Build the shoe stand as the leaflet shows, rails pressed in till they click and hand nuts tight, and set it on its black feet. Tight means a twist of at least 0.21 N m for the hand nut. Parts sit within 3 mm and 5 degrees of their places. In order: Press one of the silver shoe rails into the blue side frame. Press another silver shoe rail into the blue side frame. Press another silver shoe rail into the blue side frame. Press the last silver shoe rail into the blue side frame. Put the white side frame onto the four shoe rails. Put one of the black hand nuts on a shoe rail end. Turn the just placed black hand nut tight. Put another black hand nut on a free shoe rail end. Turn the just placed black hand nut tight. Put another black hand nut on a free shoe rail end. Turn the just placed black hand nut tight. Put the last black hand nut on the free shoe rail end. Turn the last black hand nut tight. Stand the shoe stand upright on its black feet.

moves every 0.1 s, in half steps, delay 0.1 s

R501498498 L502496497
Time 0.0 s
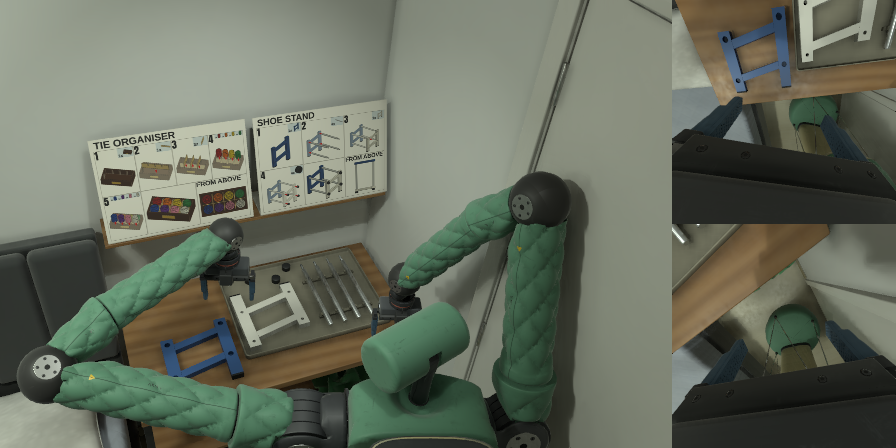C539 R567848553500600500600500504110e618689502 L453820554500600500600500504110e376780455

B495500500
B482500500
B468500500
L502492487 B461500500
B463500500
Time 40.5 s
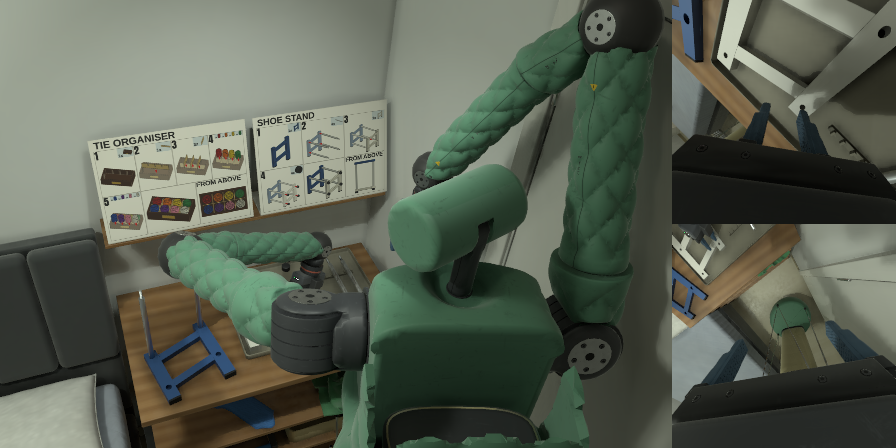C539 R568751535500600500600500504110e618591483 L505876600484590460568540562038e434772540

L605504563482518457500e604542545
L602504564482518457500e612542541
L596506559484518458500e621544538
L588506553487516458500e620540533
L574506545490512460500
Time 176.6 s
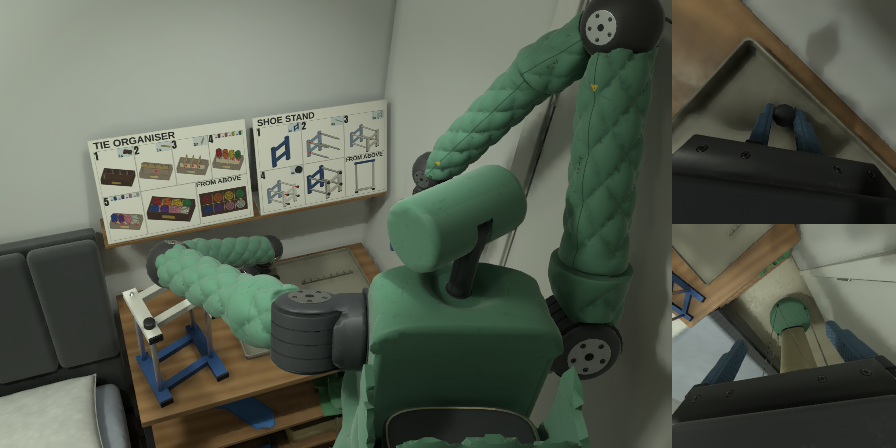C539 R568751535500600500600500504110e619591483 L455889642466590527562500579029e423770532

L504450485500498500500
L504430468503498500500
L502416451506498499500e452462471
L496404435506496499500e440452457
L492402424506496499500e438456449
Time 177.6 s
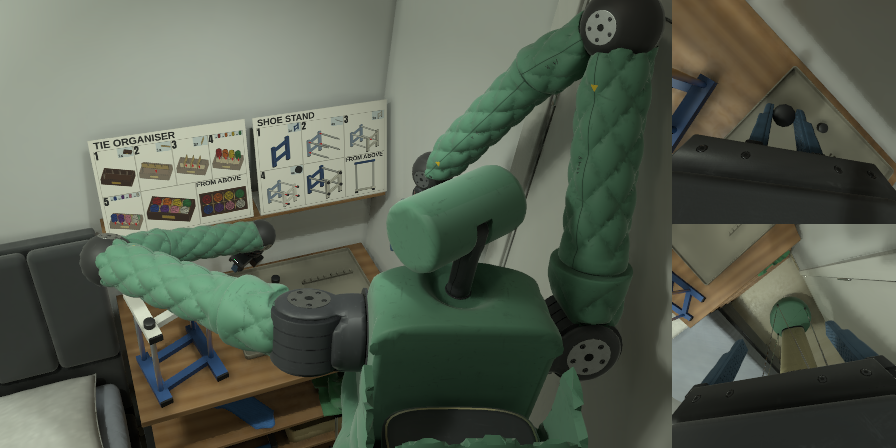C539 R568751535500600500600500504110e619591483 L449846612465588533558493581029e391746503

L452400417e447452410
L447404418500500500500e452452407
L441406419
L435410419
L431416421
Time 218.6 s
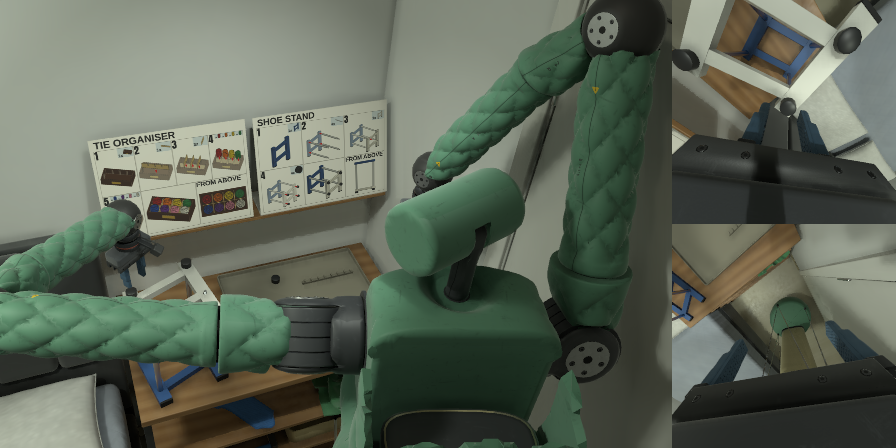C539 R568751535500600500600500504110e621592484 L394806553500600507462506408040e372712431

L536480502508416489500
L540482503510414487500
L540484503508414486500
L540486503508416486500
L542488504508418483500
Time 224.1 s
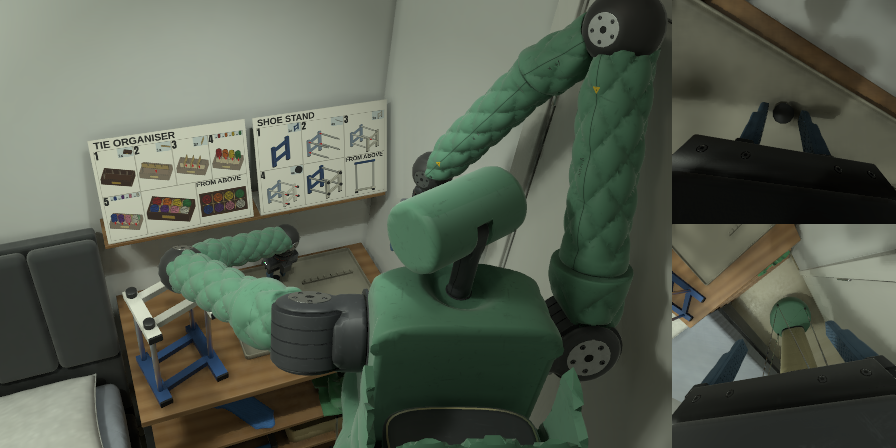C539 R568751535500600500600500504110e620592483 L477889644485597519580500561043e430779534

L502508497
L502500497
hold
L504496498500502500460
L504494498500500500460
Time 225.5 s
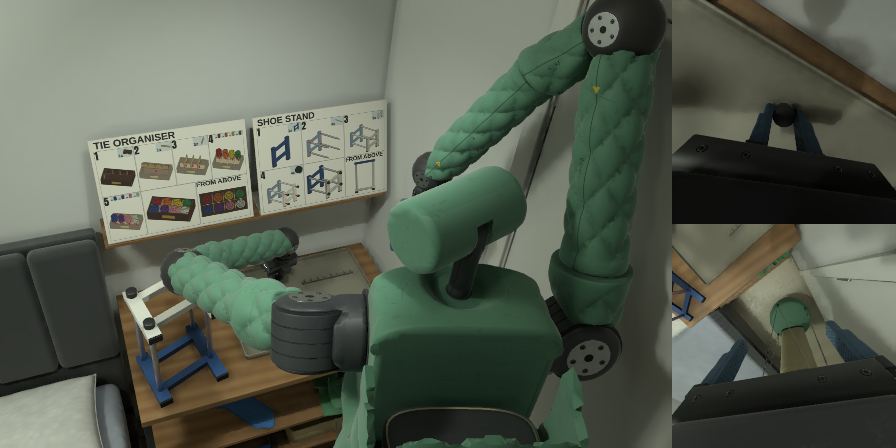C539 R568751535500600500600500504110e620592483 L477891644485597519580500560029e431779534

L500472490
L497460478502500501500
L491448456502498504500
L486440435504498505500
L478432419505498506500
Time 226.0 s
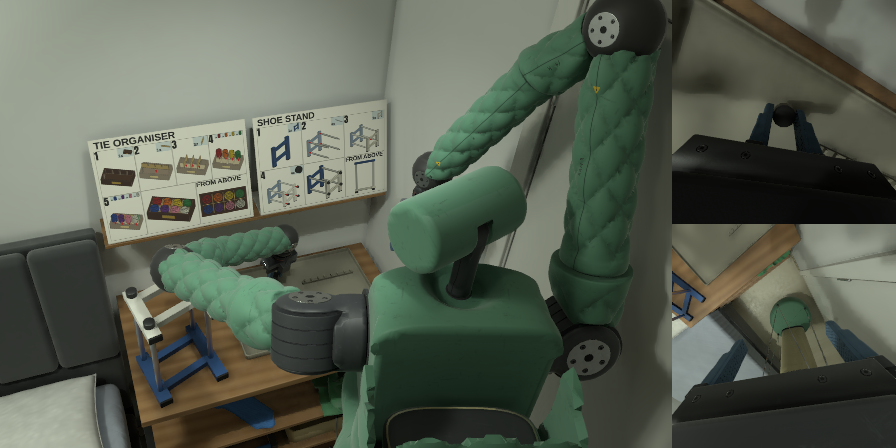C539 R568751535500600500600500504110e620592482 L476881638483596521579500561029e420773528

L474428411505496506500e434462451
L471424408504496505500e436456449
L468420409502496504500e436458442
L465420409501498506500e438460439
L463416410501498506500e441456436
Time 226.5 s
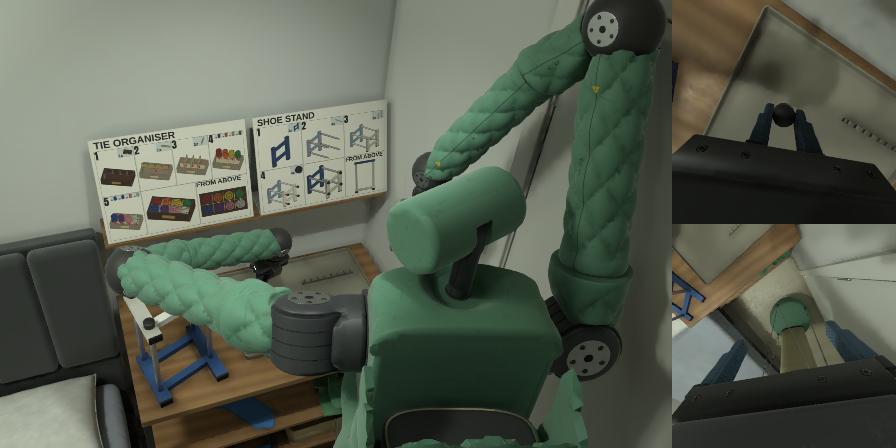C539 R568751535500600500600500504110e620592483 L468861614478594525577501563029e400760511

L461418411e443454430
L461418411e445450427
L457416410
L456414415498500499500
L455414416497502498500
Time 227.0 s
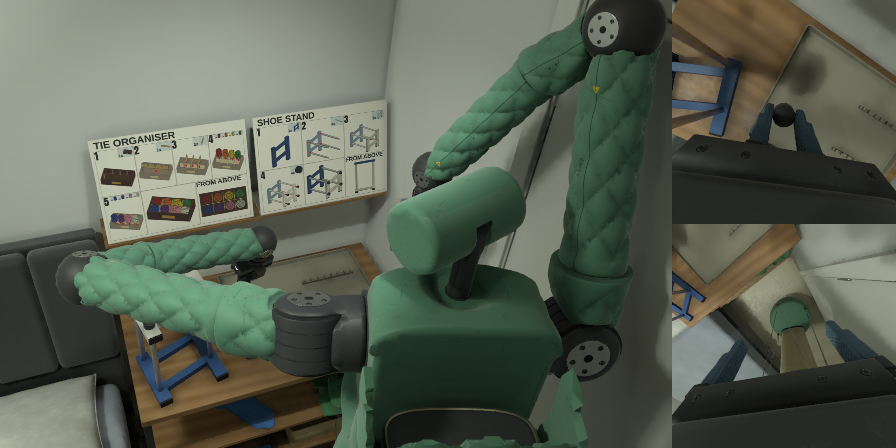C539 R568751535500600500600500504110e620592483 L456839590477594526577502564029e384746488

L455416416495502496500
L452414417494502495500
L453418422495502494500
L455426429495502494500
L459438437492504494500
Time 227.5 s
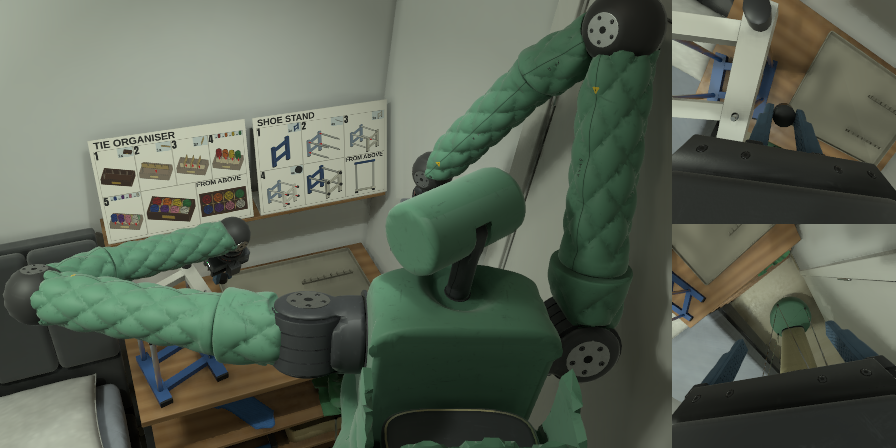C539 R568751535500600500600500504110e620592483 L443817568481596523578500562029e374731460

L469456452494504495500
L478474466496502495500
L488492483
L496502495
hold
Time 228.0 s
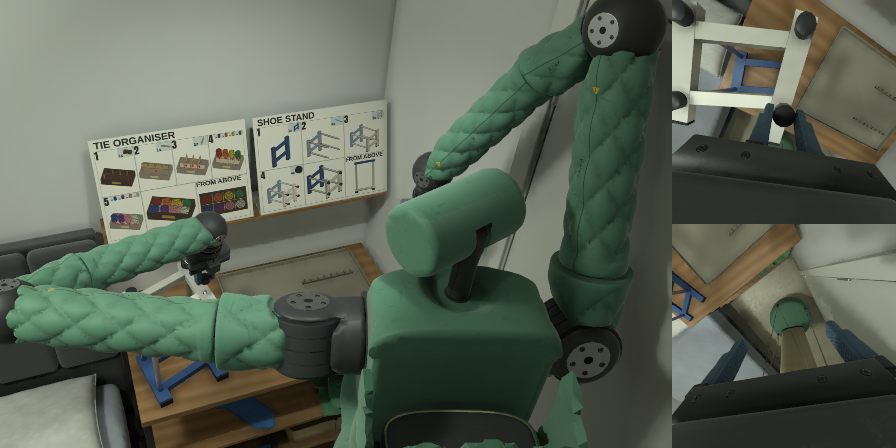C539 R568751535500600500600500504110e620592484 L436810559486597520580499560029e372727449

hold
hold
hold
hold
hold
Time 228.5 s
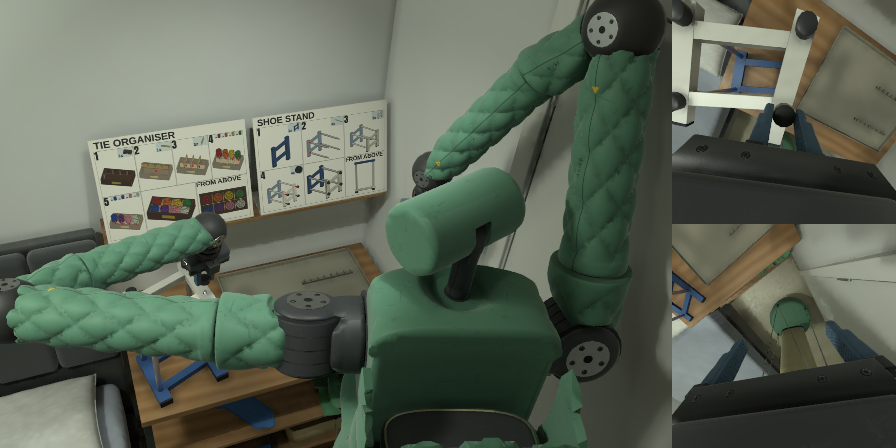C539 R568751535500600500600500504110e620592483 L436810559486597520580500560029e372726449

hold
hold
hold
hold
hold
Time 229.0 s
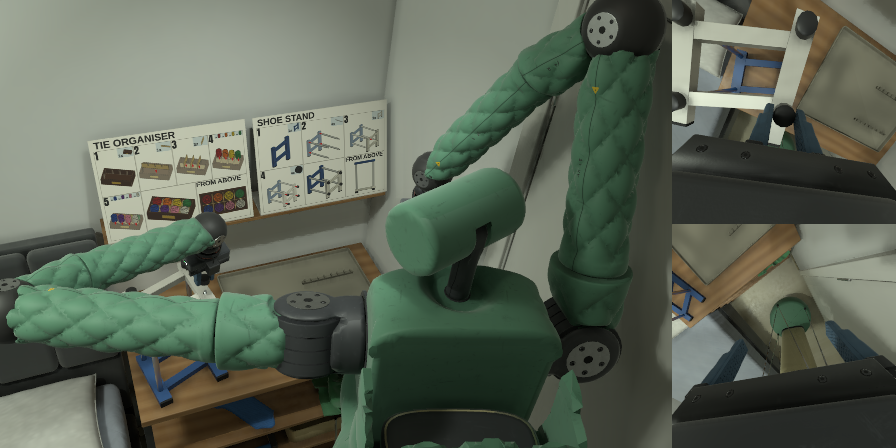C539 R568751535500600500600500504110e620592484 L436810559486597519580500560029e372727449

L502500497
L502506497
L502508497
L504508498
L504508498500500503500
L503508500
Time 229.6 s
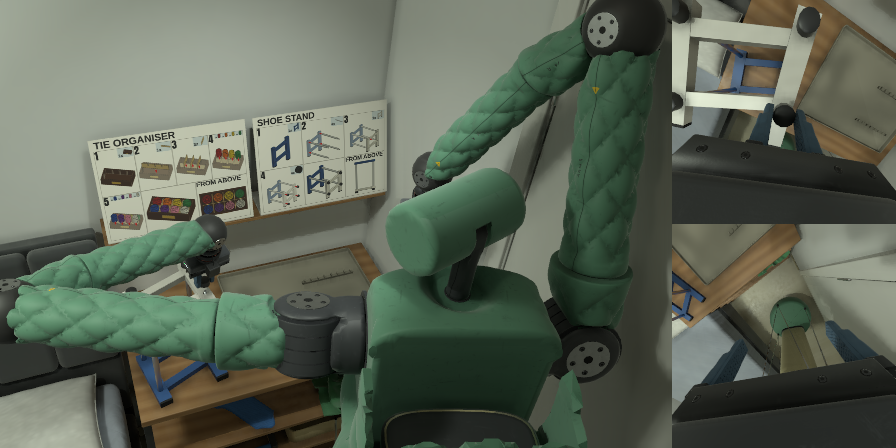C539 R568751535500600500600500504110e620592484 L436813559486597519580500560029e372727450

L503508500
L502506497
L502506497
L502506497
L502506497
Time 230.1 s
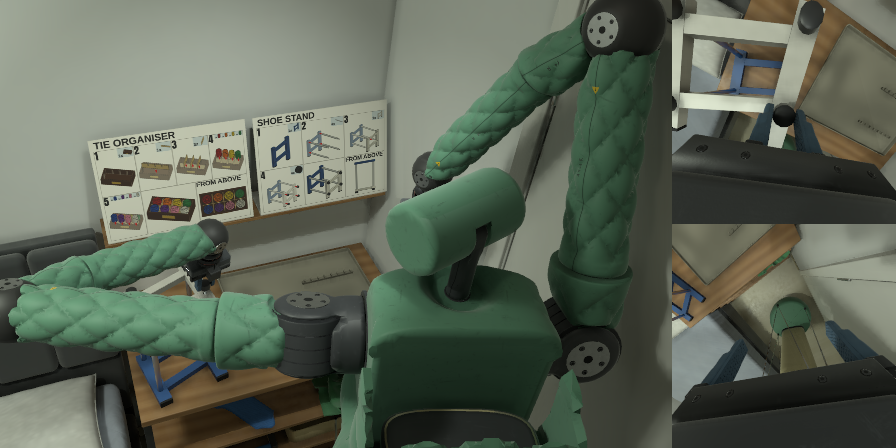C539 R568751535500600500600500504110e620592484 L436816559485597520580500560029e372728451

L502506497
L503506500
L503506500
L502506497
L502506497
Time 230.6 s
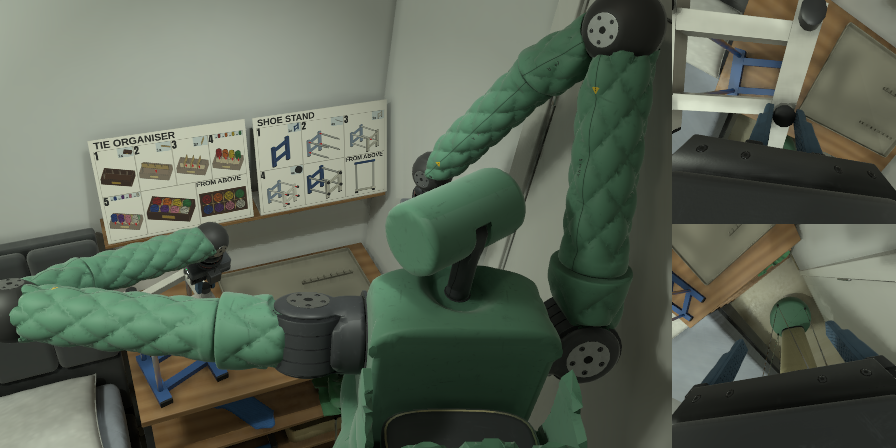C539 R568751535500600500600500504110e620592484 L436818559485597520580500560029e373729451

L502508497
L501504498
L501502498
hold
hold
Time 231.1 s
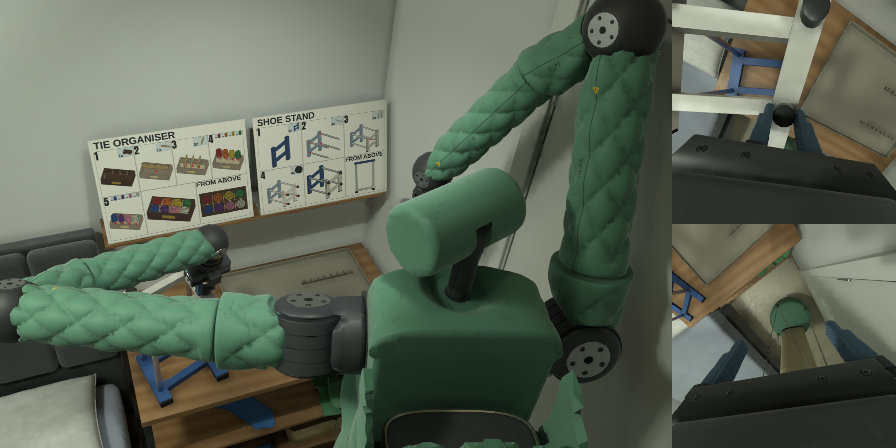C539 R568751535500600500600500504110e620592484 L436819559485597520580500560029e373729451

L501496498
hold
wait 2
L502496497
hold
hold
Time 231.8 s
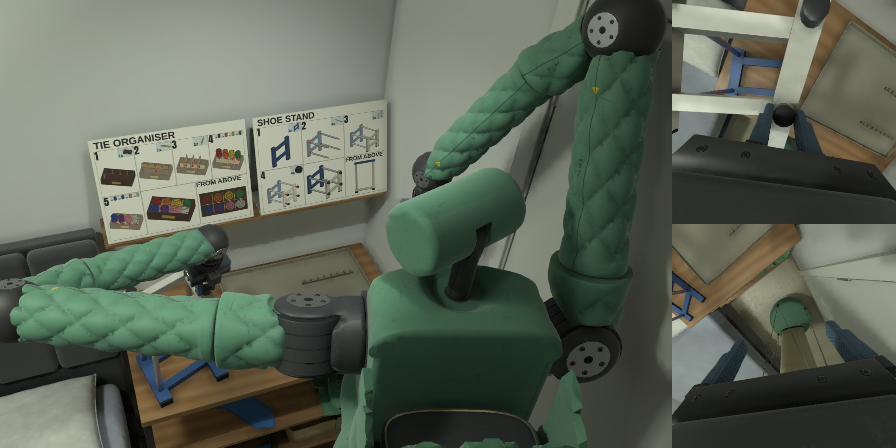C539 R568751535500600500600500504110e620592484 L436819559485597520580500560029e373729451

hold
L502496497500500500511
hold
hold
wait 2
L503498500495500496500
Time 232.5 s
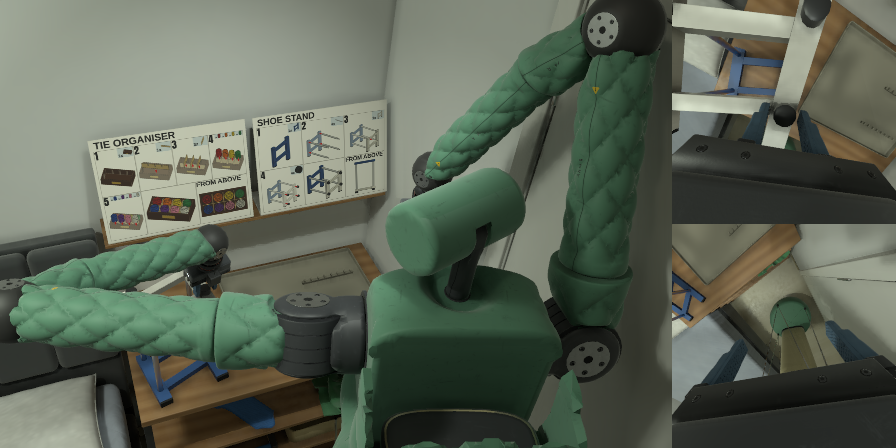C539 R568751535500600500600500504110e620592484 L436819558485597520580500560040e373729451

L503500500487500490500
L504500498482500487500
L505496496481500486500
L502494497481500486500
L502496497484498488500
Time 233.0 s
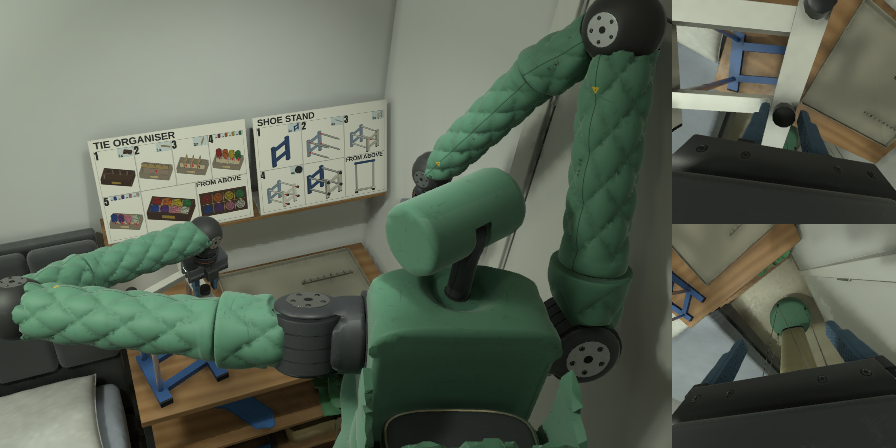C539 R568751535500600500600500504110e620592484 L436819559496600504580500560040e373730454

L504496495490472493500
L504496495497436498500
L502496497500414500500
L501496498500408500500
L501496498500408500500
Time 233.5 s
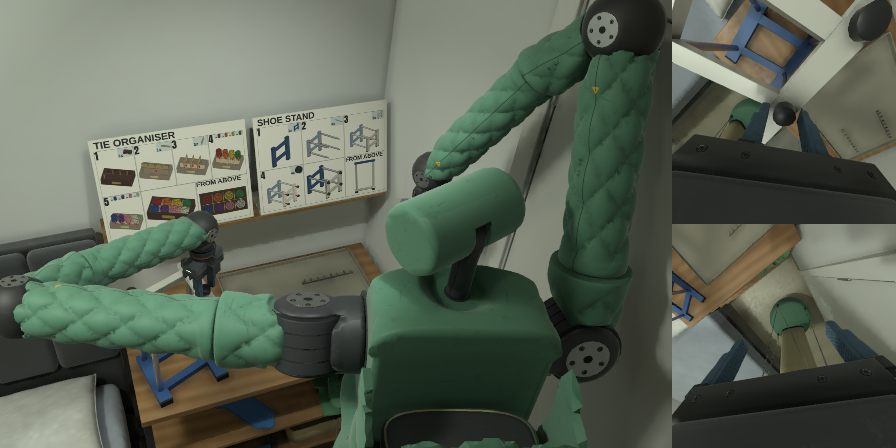C539 R568751535500600500600500504110e620592483 L436819558500600499533501594040e373730455

L502498497500410500500
L504498498500410500500
L503496500502410501460
L501496498502436501500
L502496497500474500500
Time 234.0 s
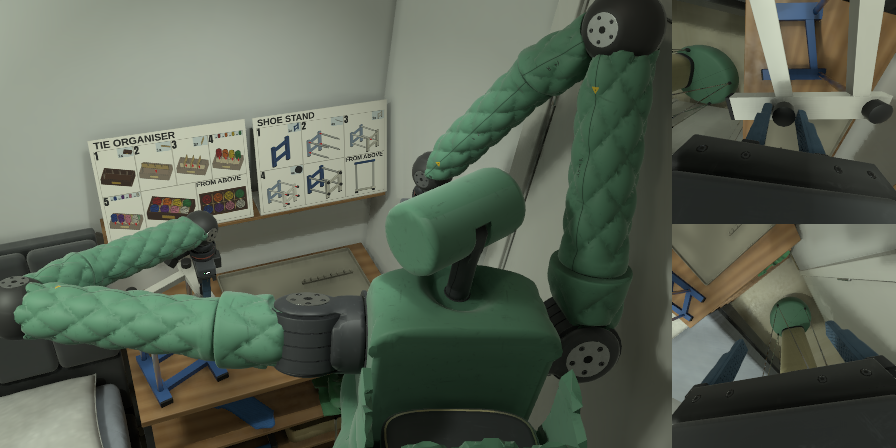C539 R568751535500600500600500504110e620592484 L436820558500600500457500590029e373731455

L502496497500494500500
hold
hold
L502496497500546500500
L502496497500592500500e500494510
L502496497500608500500
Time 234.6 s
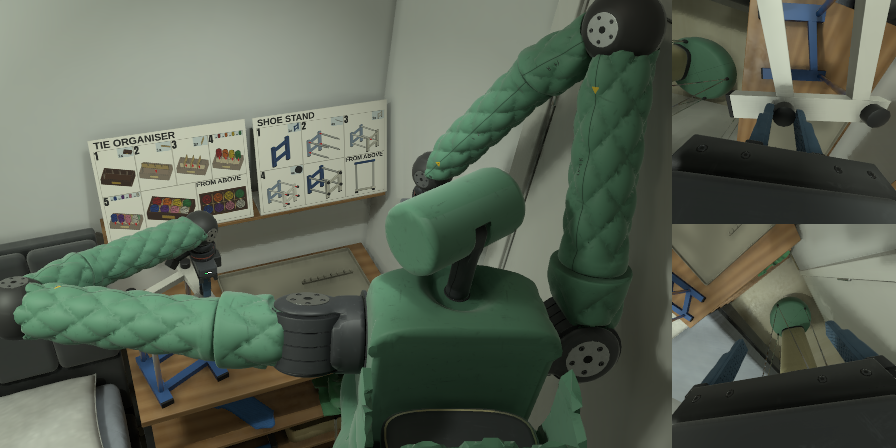C539 R568751535500600500600500504110e620592483 L436820558500600500477500597029e373730455

L502496497500610500500
L502496497500610500500
L503496500501608498500
L503496500501608498500
L504496498501606498500
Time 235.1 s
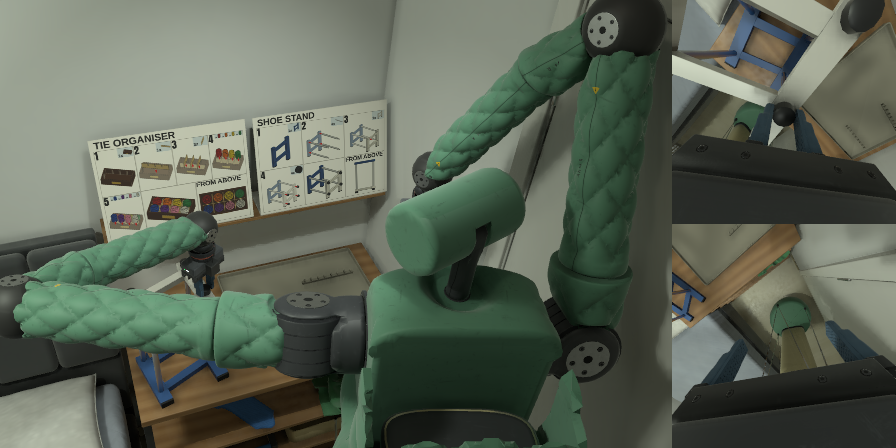C539 R568751535500600500600500504110e620592483 L436820558500600500572500570029e373730455

L504496498501608498500
L504496498501608498500
L504496498501606498500
L504496498501608498500
L504496498501610498500
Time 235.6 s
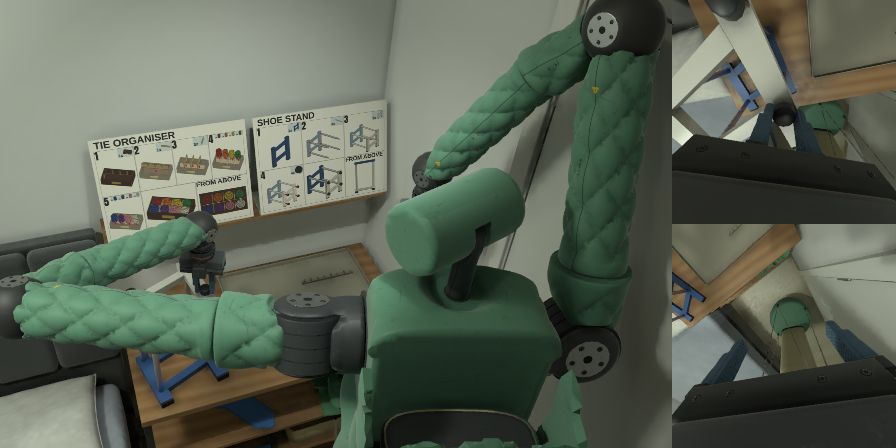C539 R568751535500600500600500504110e620592483 L436820558500600500597500475029e373730455

L504496498501608498500e500494507
L504496498501610498500
L504496498501608498500
L502496497500610500500
L502496497500610500500
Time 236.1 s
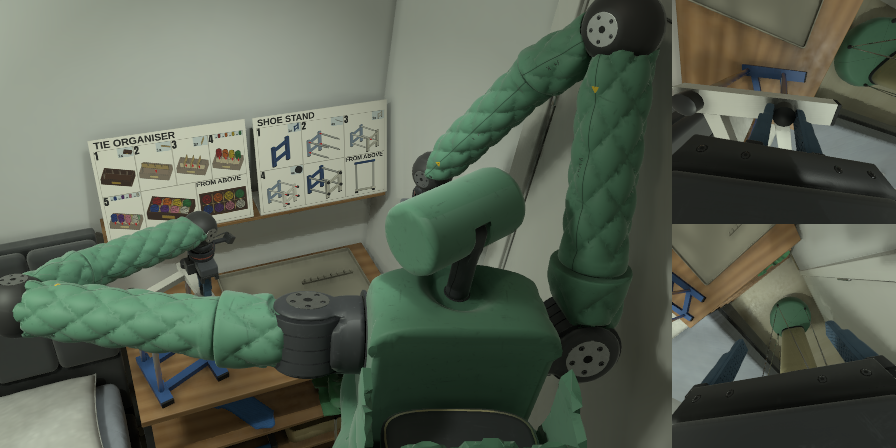C539 R568751535500600500600500504110e620592484 L436820558501600500528500404029e373729455

L502496497500608500500
L502496497500606500500
L502496497500608500500
L502496497500606500500
L502496497500608500500
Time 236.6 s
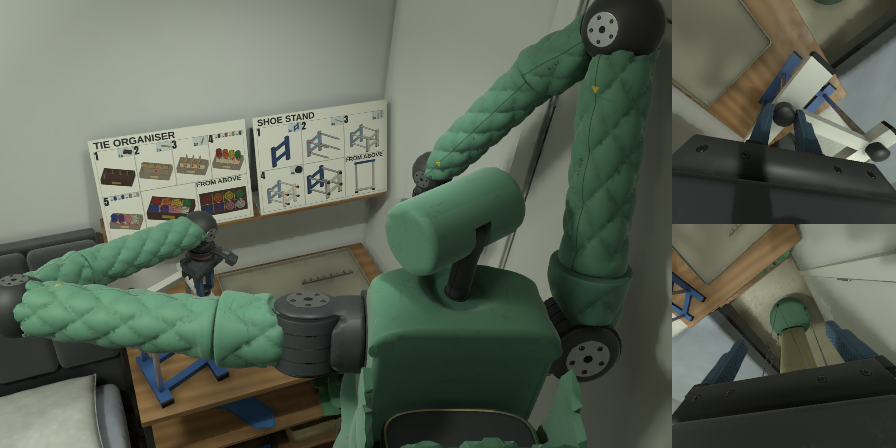C539 R568751535500600500600500504110e620592483 L436820558500600500433500426029e373730455

L502496497500610500500
L502496497500608500500
L502496497500602500511e500496510
L502496497500562500500
L501496498500520500500
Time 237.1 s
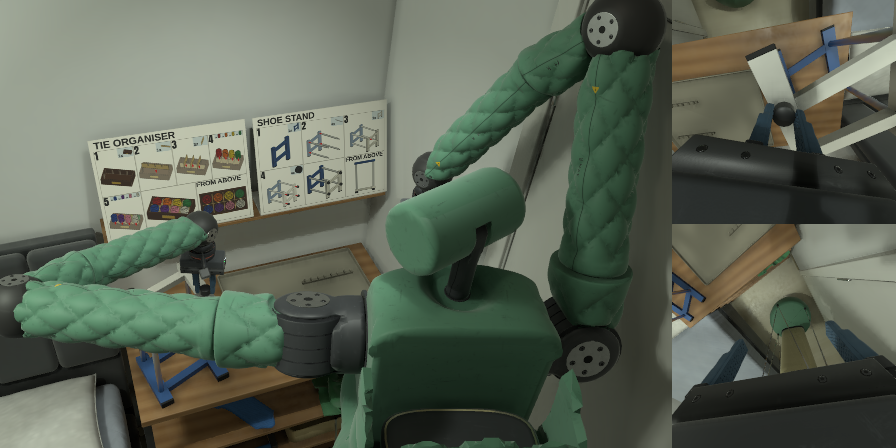C539 R568751535500600500600500504110e620592483 L437820558500600499401500513031e373729455

L502498497
L502498497500492500500
L504496498500454500500
L503496500500414500500
L501496498500396500500
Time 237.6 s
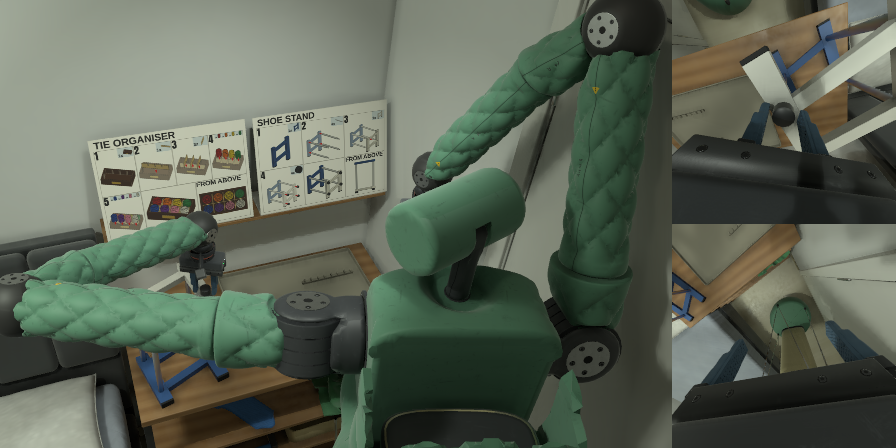C539 R568751535500600500600500504110e620592483 L437820558500600499400500493040e373729455

L502496497500392500500
L502496497500392500500
L504496498500392500500
L503496500500390500500
L502498497499394502500
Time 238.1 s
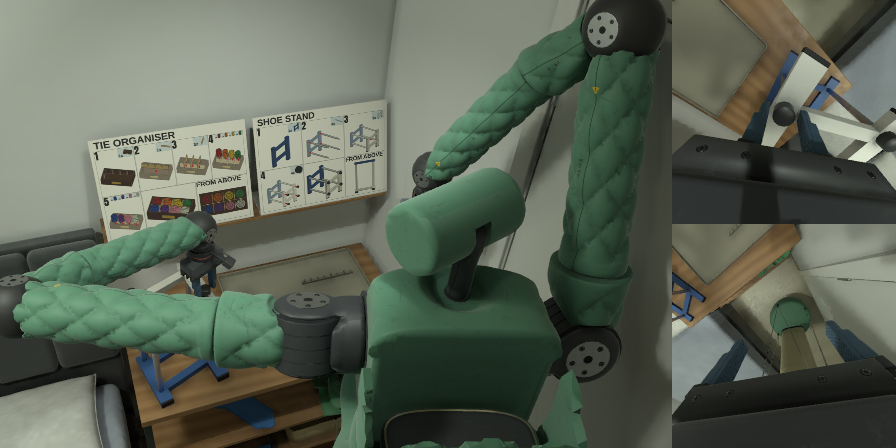C539 R568751535500600500600500504110e620592483 L437820558501600500454500411040e373730455

L502496497499392502500
L503496500500392500500e500498507
L501496498500392500500
L501496498500392500500
L504498495498392499500
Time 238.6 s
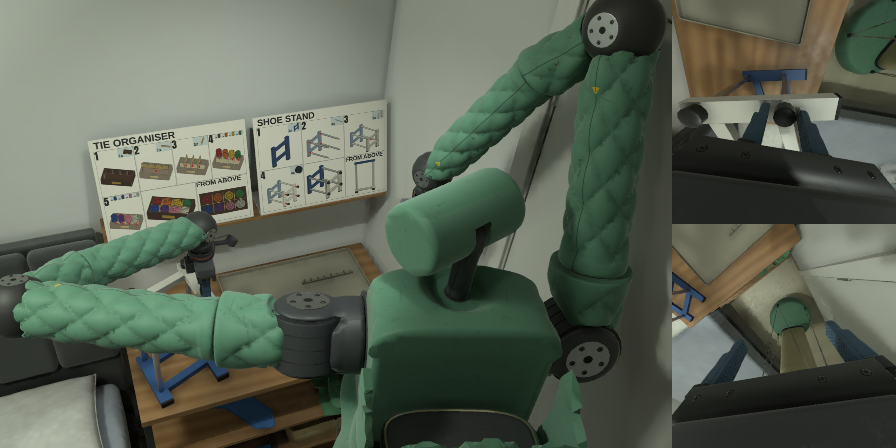C539 R568751535500600500600500504110e620592483 L436820558501600500552500415040e373730454

L504496498500392500500
L501496498499394502500
L501498498500394500500
L503496500500392500500
L502496497500392500500
